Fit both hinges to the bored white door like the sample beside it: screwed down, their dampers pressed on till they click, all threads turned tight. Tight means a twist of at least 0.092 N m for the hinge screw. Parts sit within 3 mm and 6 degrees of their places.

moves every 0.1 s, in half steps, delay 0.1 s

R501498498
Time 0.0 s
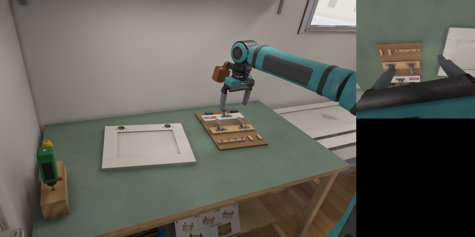C530 R568616487500600500411500454110

E497511
E489536
E479568
E471592
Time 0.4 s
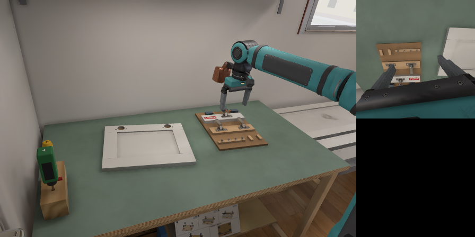C530 R568616487500600500411500454110

E469597
E475579
hold
hold
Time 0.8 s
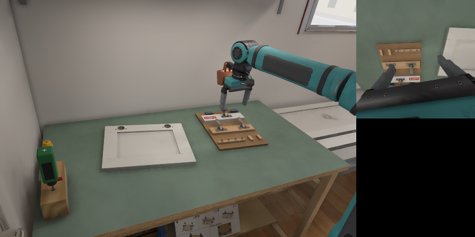C530 R568616487500600500411500454110

hold
hold
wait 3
E506495
E529479
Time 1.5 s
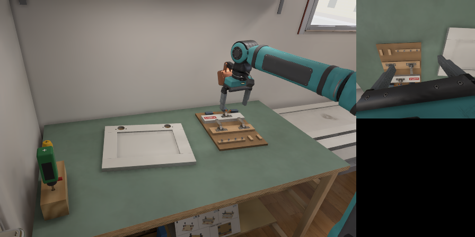C530 R568616487500600500411500454110

E561456
E591434
E605423
E598428
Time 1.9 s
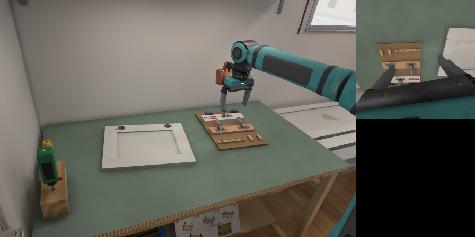C530 R568616487500600500411500454110

E571448
hold
hold
hold
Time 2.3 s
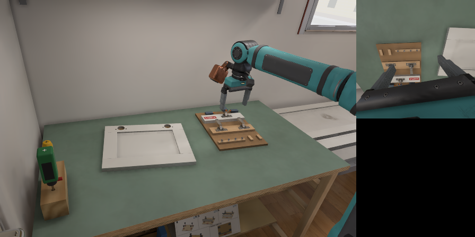C530 R568616487500600500411500454110

hold
hold
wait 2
E488509
E462528
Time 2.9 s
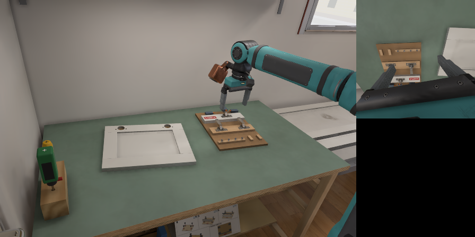C530 R568616487500600500411500454110

E429552
E402571
E394577
E408567
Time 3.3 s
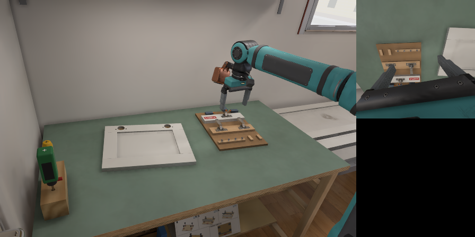C530 R568616487500600500411500454110

E439545
hold
hold
hold
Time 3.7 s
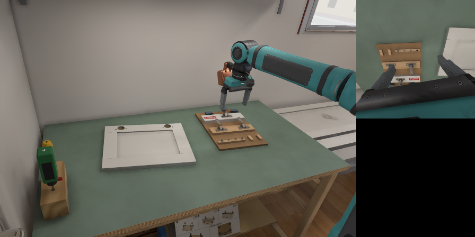C530 R568616487500600500411500454110

hold
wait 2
R501526525513506505460
R500556552526510511460
R500580574535514515460
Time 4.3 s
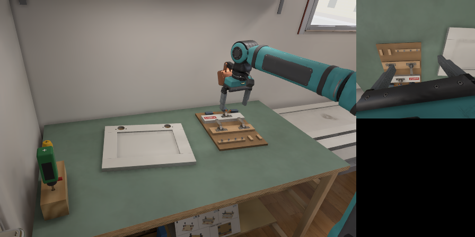C530 R568617487500600501411500455101

R498584581539514516460
R498584581541516516474
R498584582541516516500
R500582580541516516500
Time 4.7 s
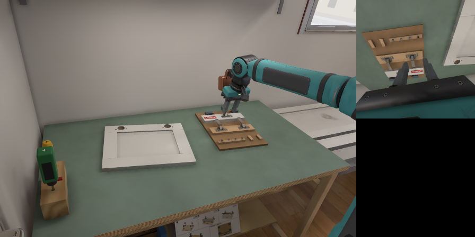C530 R568629499493598519408501461037

R500580579539514515500
R501574570528510512500
R501562555
R502540534
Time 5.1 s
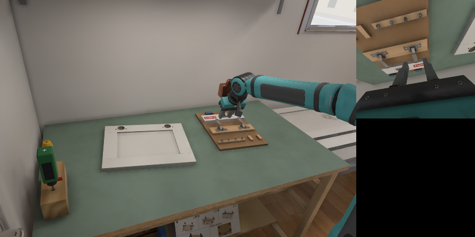C530 R567645514487590542404500471037

R501518517
hold
R501496498502500501500
R501498498
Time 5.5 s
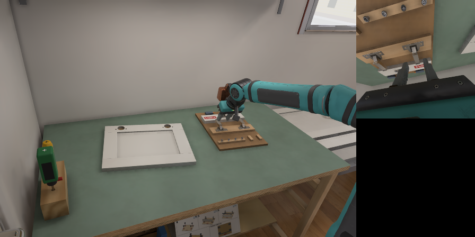C530 R567650519486589544404500471037

hold
R500502500
R497518510
R494536519
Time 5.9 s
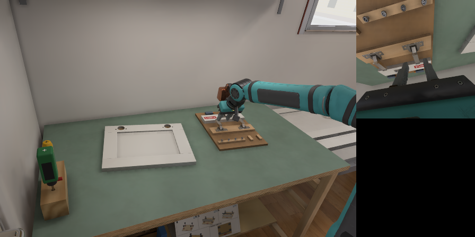C530 R567650519486588545404500471037

R493548525
R494550525
R496542522
R497532516
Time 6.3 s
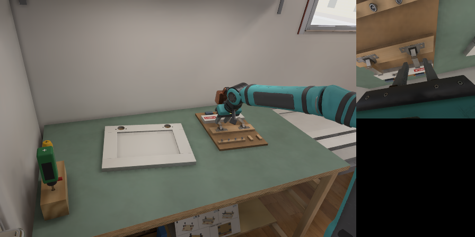C530 R566658522486588545404500471037

R497520510
hold
hold
hold
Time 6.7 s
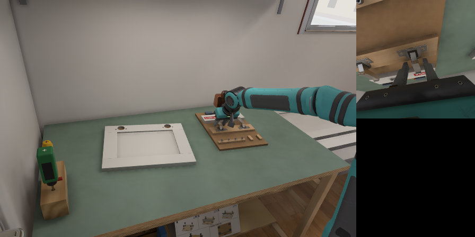C530 R566662525486588545404500471037

R501498498500500500462
hold
hold
hold
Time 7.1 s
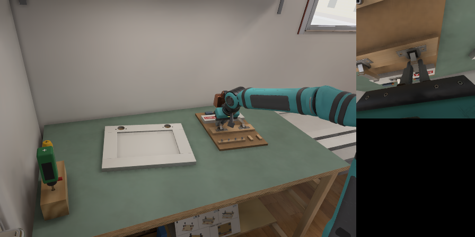C530 R566662525486588545404500471015

hold
hold
hold
R501496498
hold
R501494498
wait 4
R501478498
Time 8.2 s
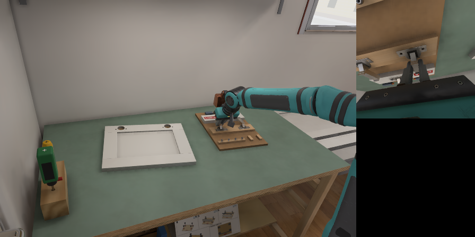C530 R565662525486588545404500471015

R497458497
R471432498
R442424499500502500500
R414438501500504500500
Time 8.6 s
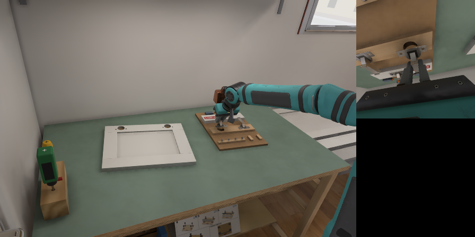C530 R563655524486588545404500471015

R399462501500506500500
R387482501
R377492501502504501500
R374496499502504501500
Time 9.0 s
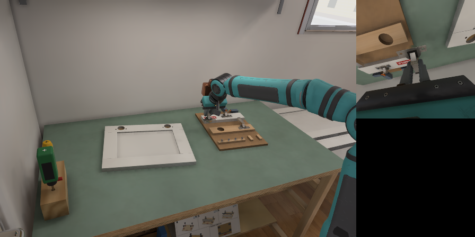C530 R546649525488588545403500474015

R372498499
R372498500500504502500
R374498502500504502500
R380500502500506502500
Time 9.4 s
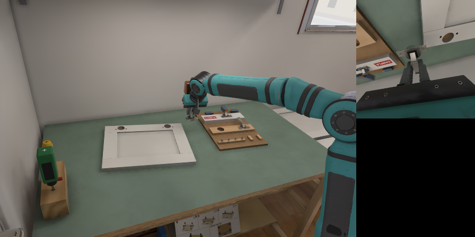C530 R524649525489588546403500477015

R389504501
R406514499
R422526500500502500500
R443538500
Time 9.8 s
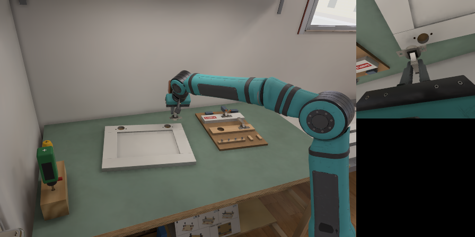C530 R505650526490588546402500479015

R461544500
R480532500
hold
hold
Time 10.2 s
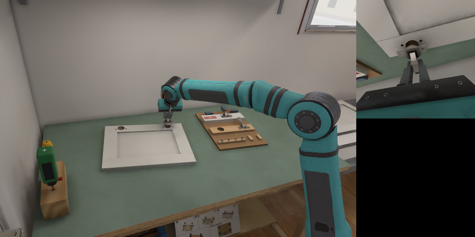C530 R498657526491588546402500480015

hold
hold
hold
R504496501
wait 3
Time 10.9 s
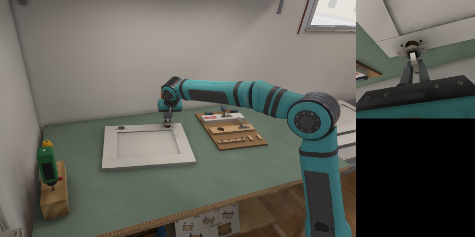C530 R498657526491588546402500480015

hold
R502500498
R502506498
R502510498
R502512498
R502510498
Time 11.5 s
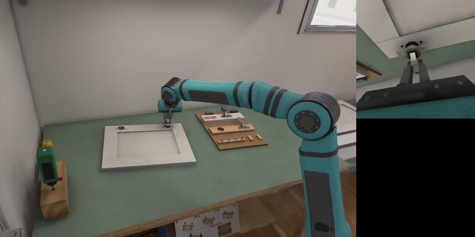C530 R498659526491588546402500480015

R504510499
R504512499
R504512499
R502512500
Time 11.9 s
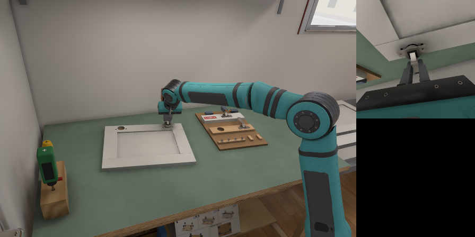C530 R499661526491588546402500480015

R502512500
R502496498
hold
hold
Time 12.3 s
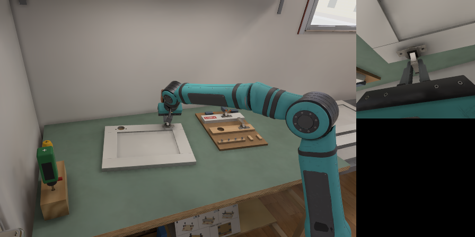C530 R498663526491588546402500480015

hold
R502496500
hold
hold
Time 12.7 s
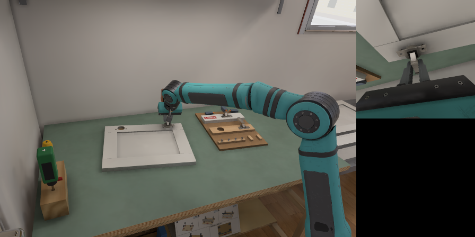C530 R499662526491588546402500480015

R502500498
R502506498
R502510498
R502512500
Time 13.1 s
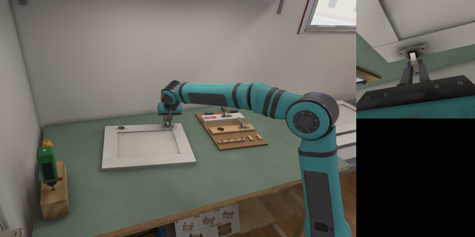C530 R498662526491588546402500480015

R502510500
R502510500
R502508498
hold
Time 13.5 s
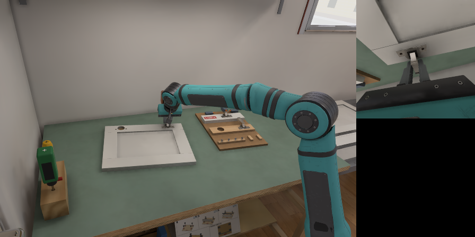C530 R498664526490588546402500480015

R502498500
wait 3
R502498498
hold
R502498498500500500517
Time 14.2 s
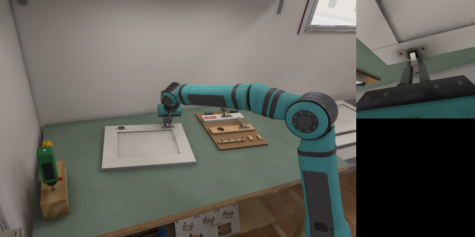C530 R498664526490588546402500480015

hold
hold
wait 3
R505468485
R512438474
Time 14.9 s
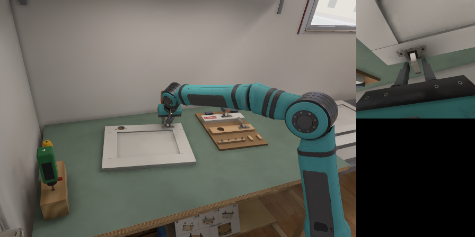C530 R498664526491588546402500480032

R528406471
R547398479500498500500
R571422492500496500500
R592452501
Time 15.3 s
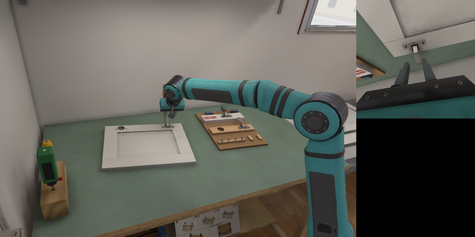C530 R502652522490588546402500479032

R611482506
R625492508500498500506
R634496508500496500500
R636496507
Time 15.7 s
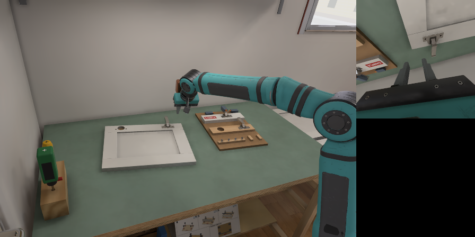C530 R519647523489588546403500478038

R638496508
R636498507500498500500
R636498507
R636498507500496500500
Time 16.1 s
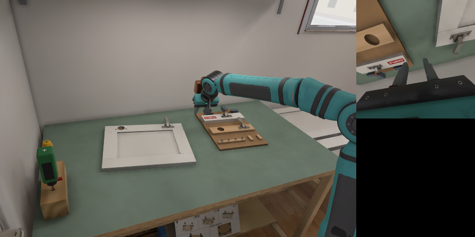C530 R542646524488588545403500476038

R636498508
R637496507
R635498507501498498500
R635498508
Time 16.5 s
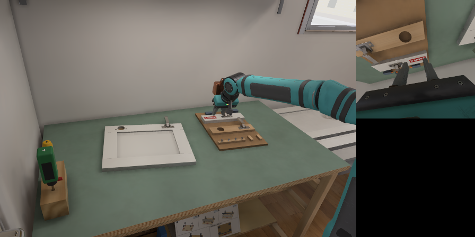C530 R564647526487588545404499474038

R631498507501498498500
R625500506501498498500
R611510504
R591522503501498498500
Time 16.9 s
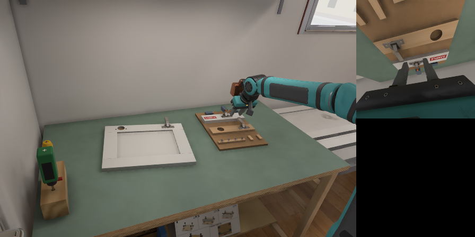C530 R587647527487588545404500472038

R558522502
hold
hold
R501498498
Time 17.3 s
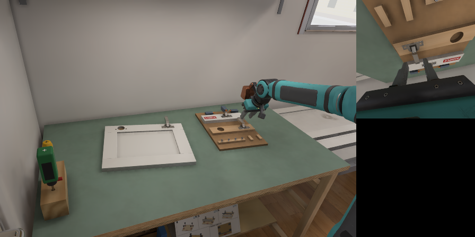C530 R599650528487588545404500471038

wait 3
R499498498
hold
R499498498
hold
hold
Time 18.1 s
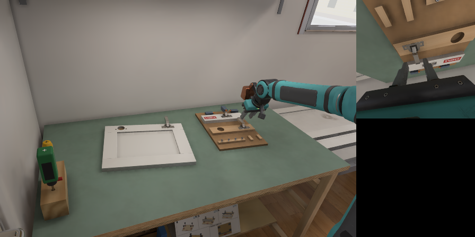C530 R599650528487588545404500472038

R498518508
R492538519
R490552526
R490552526
R494542519
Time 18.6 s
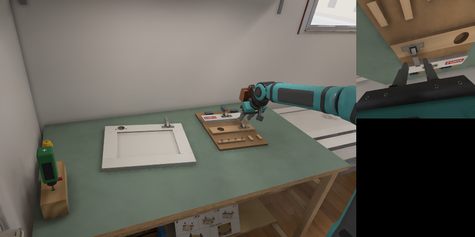C530 R598655530487588545404500472038

R495532515
R497520510
hold
hold
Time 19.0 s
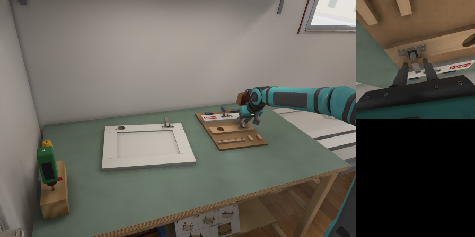C530 R597662534487588545404500472038

hold
R501496498501500502462
hold
hold
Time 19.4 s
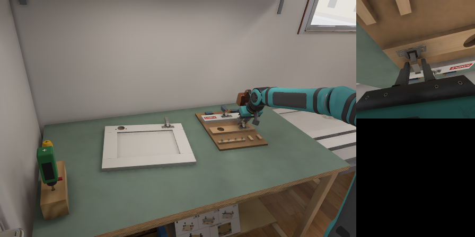C530 R596662534487588545404500472019

R501498498
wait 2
R501478498
R494456498
R468430497
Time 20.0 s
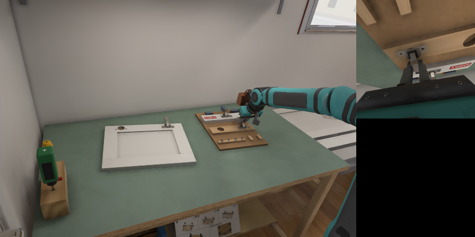C530 R597661534486588545404500472015

R435420493501502498500
R404436492
R386460491500504500500
R373482493
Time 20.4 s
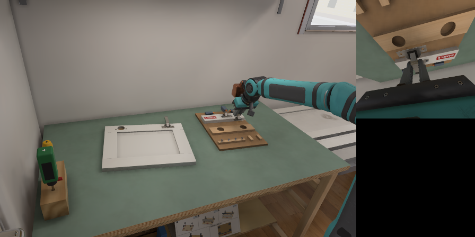C530 R586650533488588546404501473015

R365490493499504502500
R361494491
R359494491
R360494490500502500500
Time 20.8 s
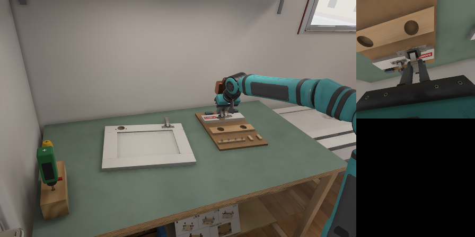C530 R563648532488588546403500475015

R360492490499504502500
R360494491
R360492492501504502500
R360494493
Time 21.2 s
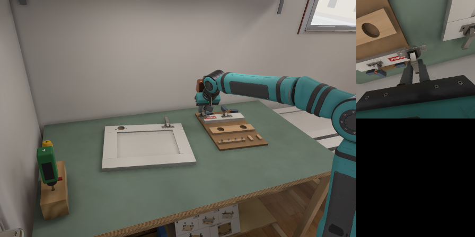C530 R539648531489588546403500477015

R360494491502502500500
R360494492500502500500
R363492491500504500500
R366494492
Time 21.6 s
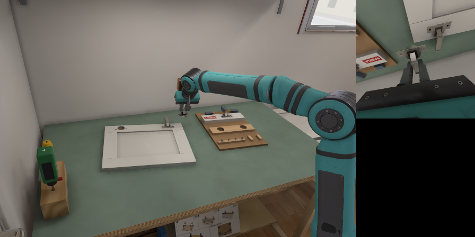C530 R515647530490588546402501478015

R379494492
R417496495
hold
R492494498
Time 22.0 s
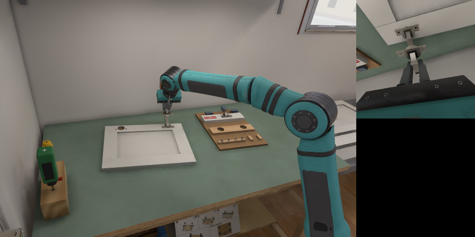C530 R496647529491588546402501480015

hold
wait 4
R504496501
hold
hold
